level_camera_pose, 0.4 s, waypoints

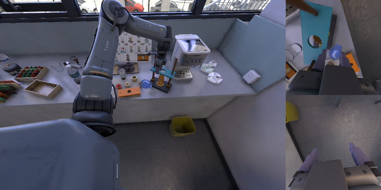R 407 770 -265, 0 100 0, 16 0 -99, 94. L 127 517 602, 1 100 0, -51 0 -86, 41. Base. Head 81 55. Camera 1717, 0 82 57, 100 0 0
R602693184500600500516500401094 L532629401501600500449500414041 B500500500 E500500

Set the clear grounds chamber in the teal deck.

L509633399500600500449500414048
